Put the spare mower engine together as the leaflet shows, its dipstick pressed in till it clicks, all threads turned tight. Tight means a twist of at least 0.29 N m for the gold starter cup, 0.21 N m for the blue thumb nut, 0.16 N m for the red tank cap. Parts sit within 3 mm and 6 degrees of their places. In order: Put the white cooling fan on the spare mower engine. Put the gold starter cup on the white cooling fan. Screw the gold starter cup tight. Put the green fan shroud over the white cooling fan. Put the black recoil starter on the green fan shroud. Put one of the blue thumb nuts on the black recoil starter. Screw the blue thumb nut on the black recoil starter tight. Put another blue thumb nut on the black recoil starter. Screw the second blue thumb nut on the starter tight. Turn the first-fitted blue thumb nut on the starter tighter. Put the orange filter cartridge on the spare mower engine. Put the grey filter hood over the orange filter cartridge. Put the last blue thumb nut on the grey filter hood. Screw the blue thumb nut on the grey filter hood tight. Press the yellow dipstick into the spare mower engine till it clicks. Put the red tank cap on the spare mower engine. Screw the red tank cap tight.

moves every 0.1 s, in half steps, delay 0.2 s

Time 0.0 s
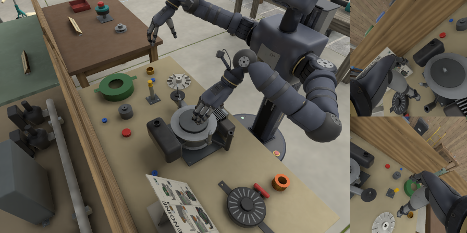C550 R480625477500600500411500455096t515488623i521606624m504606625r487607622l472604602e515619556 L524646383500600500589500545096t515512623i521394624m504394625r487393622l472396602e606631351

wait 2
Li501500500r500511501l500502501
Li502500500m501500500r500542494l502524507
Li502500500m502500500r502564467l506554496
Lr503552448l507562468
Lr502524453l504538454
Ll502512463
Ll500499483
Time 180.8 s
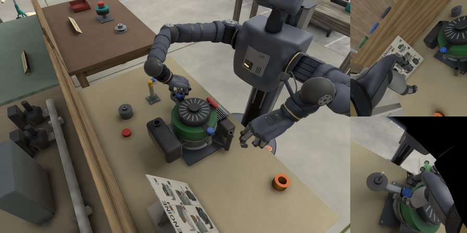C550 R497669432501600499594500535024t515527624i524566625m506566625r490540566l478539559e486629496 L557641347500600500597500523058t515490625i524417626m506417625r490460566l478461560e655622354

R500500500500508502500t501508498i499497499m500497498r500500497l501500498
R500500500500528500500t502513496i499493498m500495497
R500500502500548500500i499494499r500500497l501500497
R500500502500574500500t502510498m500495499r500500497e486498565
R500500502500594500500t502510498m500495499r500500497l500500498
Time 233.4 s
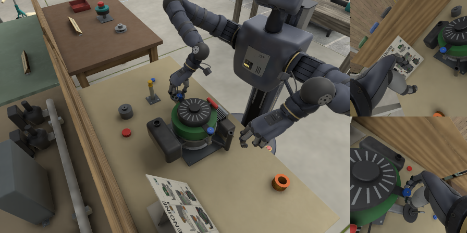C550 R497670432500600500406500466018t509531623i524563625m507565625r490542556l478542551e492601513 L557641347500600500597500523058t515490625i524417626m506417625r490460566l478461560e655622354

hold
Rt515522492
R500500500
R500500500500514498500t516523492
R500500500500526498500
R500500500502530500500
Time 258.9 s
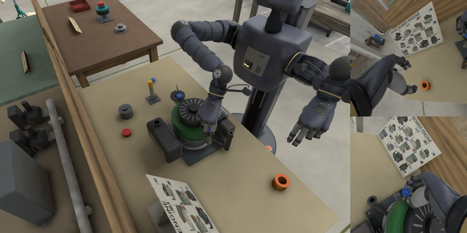C550 R528670380500600500450500414019t514530624i525563625m506564625r491541557l479540552e501615474 L591641352500600500563500577058t515490625i524417626m506417625r490460566l478461560e676633362

R500500498500538500500r500501499l500501499e526486476
R500500500500534500500i497486495m499479490r500502499
R500500500500522500500
Rt511535484
hold
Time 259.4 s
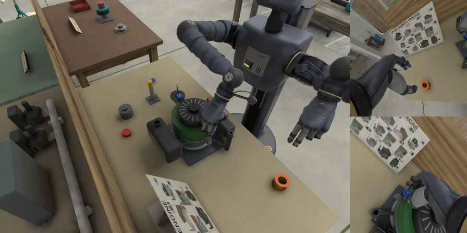C550 R528670380500600499425499434017t510531623i524560624m507565626r490543556l478542551e507612468 L592641352500600500563500577058t515490625i524417626m506417625r490460566l478461560e676633362

hold
R500500500502512500500e503510492
R500500500500526500500t513535483m497477489e507522481
R498500500500530500500e510526477
R498500502500528498500e509526479
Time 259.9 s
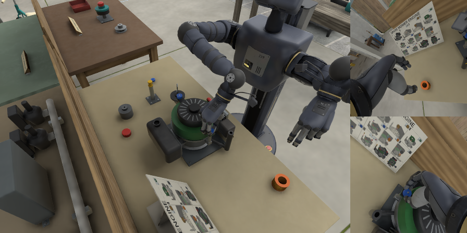C550 R528670380500600500420500440017t511531624i524560624m509565626r490543556l478542551e508613466 L591641352500600500563500577058t515490625i524417626m506417625r490460566l478461560e676633362

R500500502500530500500t514536483i497489495m493477488
R500500502500528500500
R498500502500518500500t517536483i497489496m494475488
hold
Rt517536483m500476489
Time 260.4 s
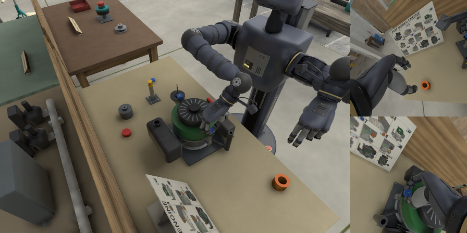C550 R528670379500600499408500462017t510531623i523559624m508566626r490543556l478542551e512618461 L592641352500600500563500577058t515490625i524417626m506417625r490460566l478461560e676633362

Ri497487495m506485493
R498500502t512528489i498490496m505487494
Rt503510498i499495499m499494498
Rt498499500i499499500m495499500
Rt499498500i499501500m495501500
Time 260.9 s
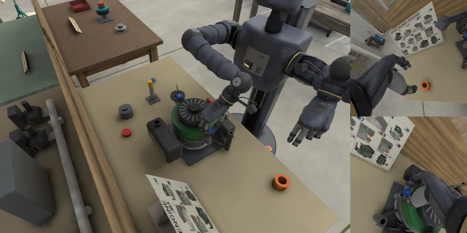C550 R528670380500600499407500463016t514531624i525562625m503563625r490543556l478542551e512618460 L591641352500600500563500577058t515490625i524417626m506417625r490460566l478461560e676633362

Rt500497499i499503499m497502499
Rt501497499i499504499m498504499
Rt502493500i499508500m503506500r500498504l500498504
Rt503495501i499509501m505505501r500499503l500499503
Ri500505501m506503501r500498507l501498506
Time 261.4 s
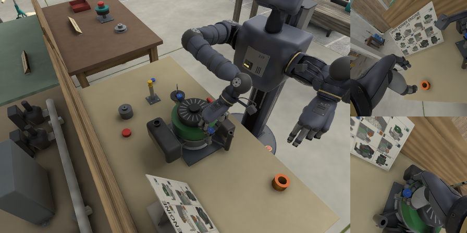C550 R528670380500600499407500464024t512526623i524565624m498566625r490543556l478542551e512618460 L591641352500600500563500577058t515490625i524417626m506417625r490460566l478461560e676633362

Rt502500501r500500504
R500498500i500499500m503501500r500500504l500500503
Rr500500502l500500502
Rr500500502l500500502
Rm501500500l501499502
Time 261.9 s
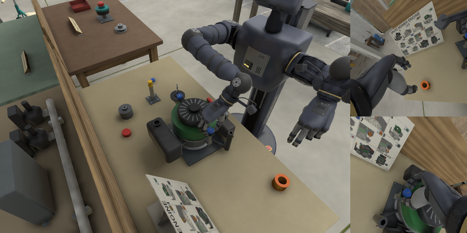C550 R528670380500600499407500464033t515523625i524571625m505570626r490542563l478540557e512618460 L591641352500600500563500577058t515490625i524417626m506417625r490460566l478461560e676633362

Rr500499501
Rr500499501
Rr500499501
R500500500500498500500
R500498502502484500500
R499496506502468500500
R497496506500456500500e463516529
R500498502500448500500e459528532
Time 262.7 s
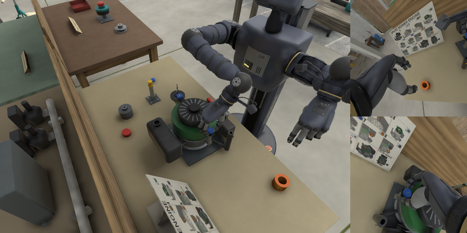C550 R528670380500600500409500459033t515523625i524571625m506571626r490540566l479539559e511617461 L591641352500600500563500577058t515490625i524417626m506417625r490460566l478461560e676633362

R498502502500444498500
R498502502500446498500t500505500i500497500m500495500
R500502500498454500500t500506500i500489500m500494500
R500504500498462500500t500506500m500494500
R500502500500478500500t500506500i500495500m500494500
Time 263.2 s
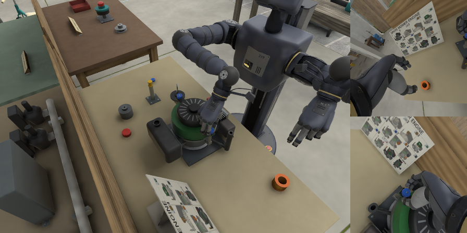C550 R528669380500600501439501421031t515524625i524570625m506570626r490540566l479539559e501623470 L591641352500600500563500577058t515490625i524417626m506417625r490460566l478461560e676633362

Rt500507498i499497499m500497499
Rt502522493i498491497m500491496r500500498l500501498
Rt503528489i498487495m499488494r500500497l501500497
hold
Rt503527490i498485495m499487495r500500497l501500497
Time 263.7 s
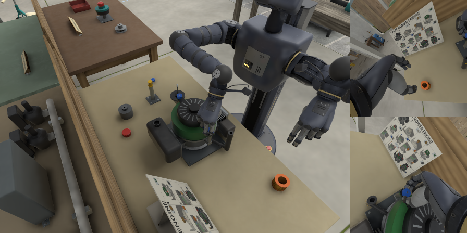C550 R528670380500600500454500411020t515529625i523564626m506564626r490540565l479539559e498625473 L591641352500600500563500577058t515490625i524417626m506417625r490460566l478461560e676633362

Rr500500497
R500500500500502500500l500500498
Rt504527490r500500497l500500498
hold
Rr500501497l500501498
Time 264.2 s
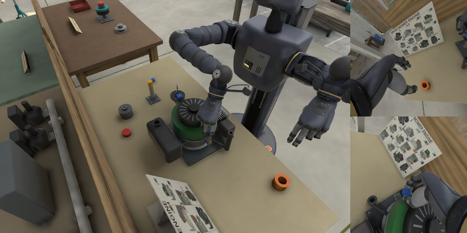C550 R528670380500600500453500412019t514530624i524563625m506563625r490540561l479539555e498625473 L591641352500600500563500577058t515490625i524417626m506417625r490460566l478461560e676633362

R500500500500502500500
R502500500500516500500
R502500500500532500500r499501499l500501499
R502500498500536500500t506530488i497484494m500485493
R502500498500538500500t508534486i497483494m500483492r500501499l500501499
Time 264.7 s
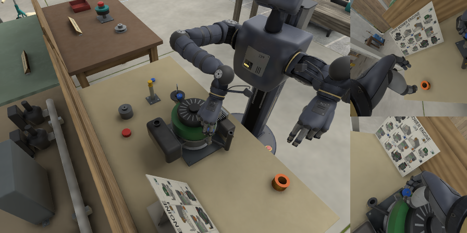C550 R528670380500600500446500416018t513530624i524563625m506564626r490541557l479540552e499625472 L591641352500600500563500577058t515490625i524417626m506417625r490460566l478461560e676633362

R500500498500538500500t510537483i497482493m499481491r500501499l500501499e526486474
R500500500502534500500t511537483
R500500502502522500500m499480490r500501499
Rm500479490
hold
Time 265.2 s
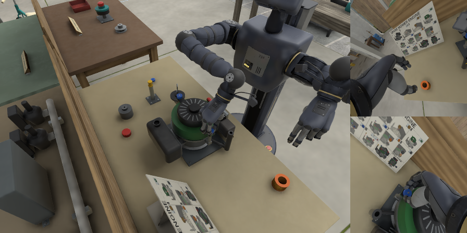C550 R528670379500600500422500438016t513531624i523560625m505565626r490542556l478542551e505622465 L592641352500600500563500577058t515490625i524417626m506417625r490460566l478461560e676633362

hold
R500500502500512500500t508534484i497486494
R500500502500524500500t508533485m496480490
R500500502500528500500
R498500502500528500500t511532486i498487495m497479490
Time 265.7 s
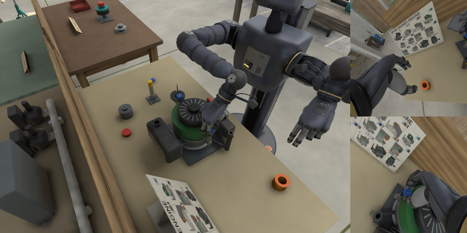C550 R528670379500600500417500444017t513531624i524560625m509565626r490543556l478542551e507622464 L591641352500600500563500577058t515490625i524417626m506417625r490460566l478461560e676633362

R495498503500528500500t512534484i498487495m500477489
R495498505500528500500t514535484
R497500504500518500500
hold
Rt515534485i497489496
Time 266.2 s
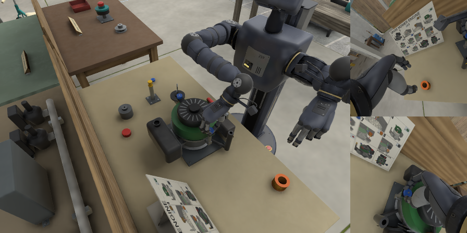C550 R528670379500600500406500465016t510531624i524558624m509567626r490543556l478542551e512622459 L591641352500600500563500577058t515490625i524417626m506417625r490460566l478461560e676633362

Rt516532486
Rt513525491i497492497m497482493
R497498504t504509498i499497499m498494498
Rt500499500i500501500m500501500
Rt500498500i500502500m500502500
Rt501497500i500503500m501503500
R497500504500502498500t501497500i500504500m500503500
Rt503493500i500509500m499506499r500500503l500498504
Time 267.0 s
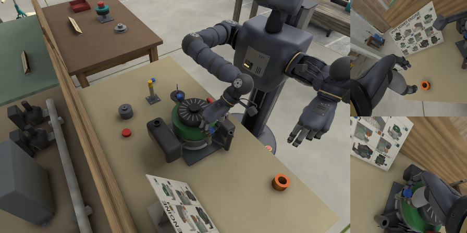C550 R528670379499600500406499466021t509529624i525561625m509569626r490543556l478542551e512622459 L591641352500600500563500577058t515490625i524417626m506417625r490460566l478461560e676633362

Rt504495500i499510500m498502499r500499503l500499503
Rm497499499r500498507l501498506
Ri499502501r500499504l501500503
Rt502500500r500500504l500500503
Rr500500502l500500502
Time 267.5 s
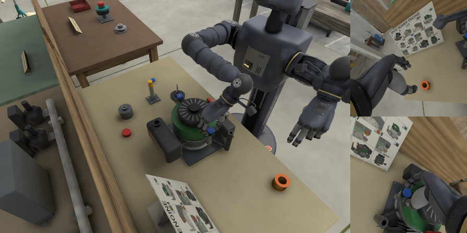C550 R528670380500600500406500467034t514523624i524572625m507572625r490541561l478540555e512622459 L591641352500600500563500577058t515490625i524417626m506417625r490460566l478461560e676633362

Rr500500502
R500498500r500500502
Rl500500501
hold
Rr500499501
Rl501499501
hold
R500496500 L500504500500502500500t500504500i500495500m500496500
R500482500 L503524496500510500500t500506500i500494500m500494500
R500466502 L507550491500518500500
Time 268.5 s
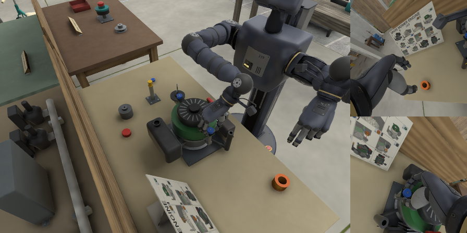C550 R528670379500600500406500467034t515522624i524571626m506571625r490540566l479539560e512622459 L591641352500600500563500577058t515490625i524417626m506417625r490460566l478461560e676633362

R494454509e500470510 L512574486500526500500
R487446520 L515590482500530500500
R469452544e473458544 L515594482500532502500
R451462567e457454568 L513594482500534502500
R443466578e451466577 L511594483500534500500e535538536
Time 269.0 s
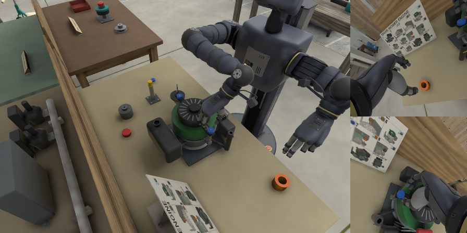C550 R527660381500600500406500467034t515522624i524571626m506571625r490540566l479539560e512616461 L594656349501600500577500564069t515495625i524411626m506411625r490460566l478461560e685643367

R443468578500502500500e453480578 L513594484500534500500e526532530
R444466574 L513592482500532500500
R446466574 L513588482500528500500
R445468576 L508572489498518502500
R443470578 L505554497498510502500
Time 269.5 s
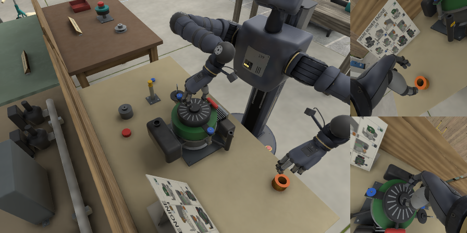C550 R512650401500600499405500468034t515522624i524571626m506571625r490540566l479539560e499608482 L597683344500600501593500536069t515495625i524411626m506411625r490460566l478461560e694651376

R443474578502502500500e475496583 L502534500
R443478578e481496584 L500516500
R443484578 L500506498
R443490578
R443494578
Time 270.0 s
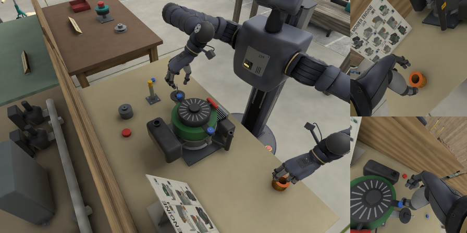C550 R496642423500600500405500469034t515522624i524571626m506571625r490540566l479539560e490607505 L599696343500600500596500527069t515495625i524411626m506411625r490460566l478461560e696652378

R441498580
R441500580500502500500e499520587
R443500580 Le498506500
R443500580
R443500578
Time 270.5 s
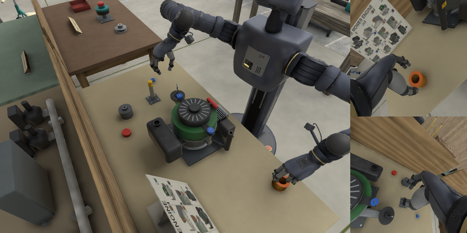C550 R479641444500600500405500469034t515522624i524571626m506571625r490540566l479539560e487613529 L598697342500600500596501527069t515495625i524411626m506411625r490460566l478461560e696651378

R453500566
R466500549
R480500527
R490500511
hold
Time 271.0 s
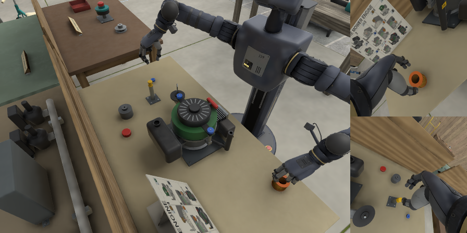C550 R465641464500600500405500469034t515522624i524571626m506571625r490540566l479539560e489620548 L598696342500600500596501527069t515495625i524411626m506411625r490460566l478461560e695652378

R500498502
hold
R500500500
L500504500
L500520498
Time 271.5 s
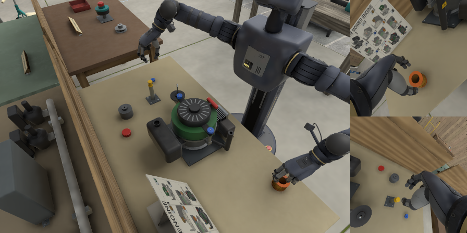C550 R464641465500600500405500469034t515522624i524571626m506571625r490540566l479539560e489621549 L599697342500600500596500527069t515495625i524411626m506411625r490460566l478461560e695652378

L503538494
L503540496
L500534498
L500530498
L500526500
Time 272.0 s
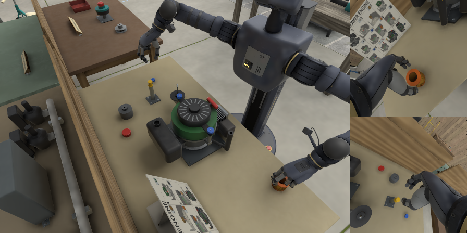C550 R464641465500600500405500469034t515522624i524571626m506571625r490540566l479539560e489621549 L599703342500600500596500527069t515495625i524411626m506411625r490460566l478461560e696652378

L500518500
L502510500
hold
L500500500
Lt500496500i500504500m500504500
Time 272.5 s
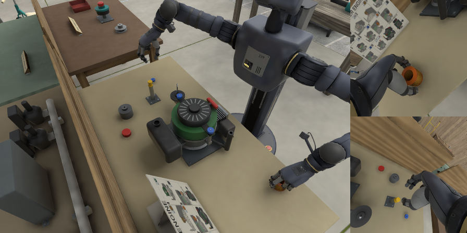C550 R464641465500600500405500469034t515522624i524571626m506571625r490540566l479539560e489621549 L599709341500600500596500527069t515495625i524411626m506411625r490460566l478461560e695651378

Lt500489500i500511500m500512500
Lt500489500i500511500m500512500
Lt500490500i500511500m500511500
Lt500497500i500505500m500505500
Lt500500499i500501500m500501500
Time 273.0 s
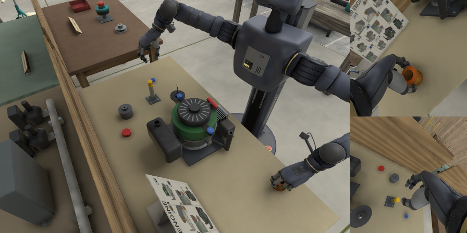C550 R464641465500600500405500469034t515522624i524571626m506571625r490540566l479539560e489621549 L599709341500600500596500527050t515486625i524421626m506422625r490460566l478461560e695651378

Lt500494499i499501499m500502499r500500499l501499498
Lt500489498i499503499m500503498r500500497
L500496500t500488499i499504499m500504498l501499497
L500482500t501488499i500507500m500507499r500500497
L500466502r500500497l501500498e503508505
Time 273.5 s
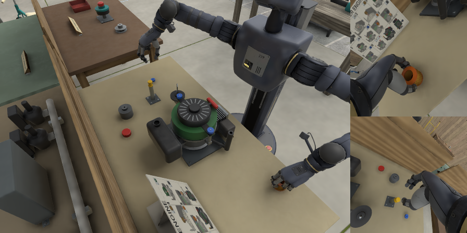C550 R464641465500600500405500469034t515522624i524571626m506571625r490540566l479539560e489621549 L599709341500600500596500527048t515485624i524422625m506423625r490460564l479460558e695651378

L500460502l500500498e498510502
L500458500r500500497l500500498
L500458500
L500460500502500498500i499506499r500499497l500499498
L500472500
